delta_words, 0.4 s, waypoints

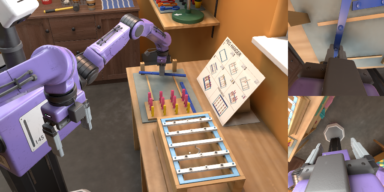R -190 486 477, 0 100 0, -51 0 -86, 94. L 87 853 1352, 0 100 0, -17 0 -98, 17. Base. Camera 910, -1 60 80, 100 2 0

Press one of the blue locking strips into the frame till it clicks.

R near 1 tipaway 0 L right 27 up 64 near 83 cw 7 close 10
